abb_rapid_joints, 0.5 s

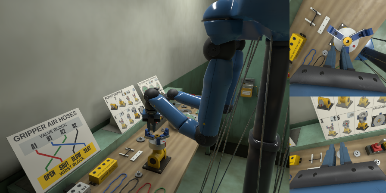R joints -15 -3 110 -14 -54 -163, 580 -128 1060, 82 1 -58, 2 -100 0, 17. L joints -9 -2 122 12 -110 130, 423 113 1046, 13 -22 -97, -90 -43 -3, 17. Torso joints 832. Base. Camera -56 989 1542, 49 -82 -29, -86 -50 -3
T_ROB_R: MoveAbsJ [-14.9,-3.4,110.2,-14.1,-53.9,-163.5], vmax, fine, tool0;
T_ROB_R: g_MoveTo 16.5;
T_ROB_L: MoveAbsJ [-9.4,-1.6,122.0,12.3,-110.0,130.1], vmax, fine, tool0;
T_ROB_L: g_MoveTo 16.8;
Set_torso [832.2];
Set_base [0.0,0.0,0.0];

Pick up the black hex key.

T_ROB_R: MoveAbsJ [-14.8,-3.4,110.3,-14.1,-53.9,-163.5], vmax, fine, tool0;
T_ROB_L: MoveAbsJ [2.6,17.4,88.1,29.3,-101.9,100.4], vmax, fine, tool0;
T_ROB_L: g_MoveTo 25.8;
Set_base [0.1,0.0,0.0];
